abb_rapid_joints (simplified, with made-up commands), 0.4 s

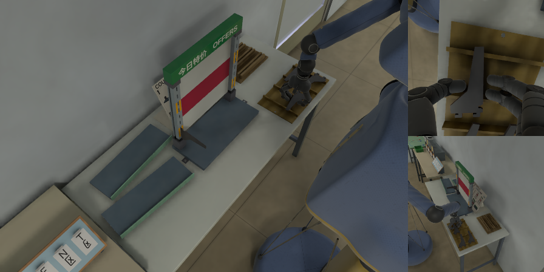R joints 88 70 -124 118 -56 -18 126, 526 -471 25, 3 0 -100, 99 11 3, 38, tips 0 -31 159, 15 30 160, -15 30 160. Torso joints 839. Base. Camera 87 741 1399, 38 -43 -81, -76 -65 -1
MoveAbsJ [87.6,70.3,-123.8,117.8,-56.2,-18.2,125.9], v10, fine, tool0;
g_MoveTo 38.1;
Set_thumb [0.0,-30.7,158.6];
Set_index [15.2,29.9,160.4];
Set_middle [-15.2,29.9,159.8];
Set_torso [838.6];
Set_base [0.0,0.0,0.0];

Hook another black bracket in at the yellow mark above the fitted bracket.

MoveAbsJ [87.2,70.2,-123.8,117.5,-55.5,-18.4,125.5], v20, fine, tool0;
g_MoveTo 25.2;
Set_thumb [0.0,-25.1,158.7];
Set_index [15.2,21.2,160.4];
Set_middle [-15.2,21.6,159.7];
